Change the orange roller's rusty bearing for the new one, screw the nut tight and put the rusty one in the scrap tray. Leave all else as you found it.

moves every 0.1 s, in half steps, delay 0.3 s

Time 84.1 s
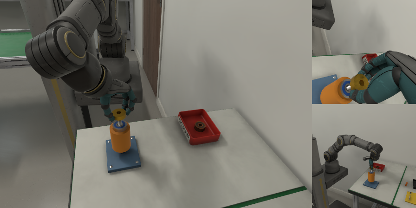C537 R481576343501600500567500574027t513519604i518558605m504559605e463529400

R501506502
R501510502
R503514501
R503514501
hold
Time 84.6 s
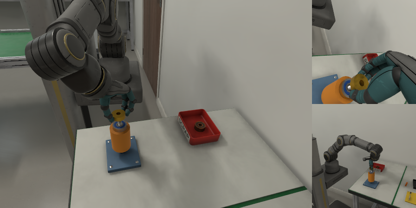C537 R481577343501600500568500574027t513519604i518558605m504559605e463529400

hold
hold
hold
R501504502
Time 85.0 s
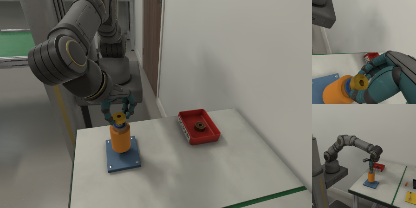C537 R481579343501600500568500574027t513519604i518558605m504559605e463529400

R501508502
R501508502
R503506501500504500500
R503504501500526500500
R503502501500554500500
R503502501500592500500
